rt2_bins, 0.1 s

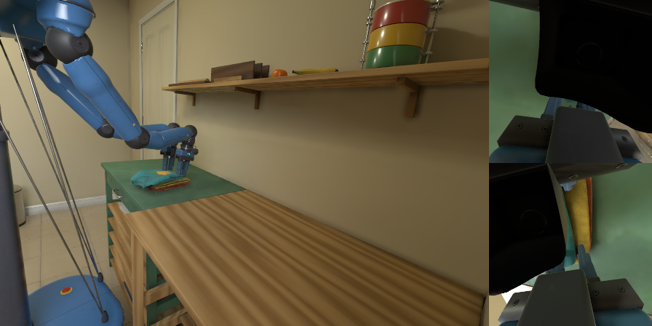R 565 -105 67, -21 2 -98, 97 9 -20, 28. L 550 6 68, -20 -6 -98, -97 -9 20, 28. Base. Camera -145 -1106 397, 76 61 -21, 64 -76 8

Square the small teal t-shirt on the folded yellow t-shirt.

0 128 128 127 128 128 128 179 128 128 126 128 128 128 179 128 128 128
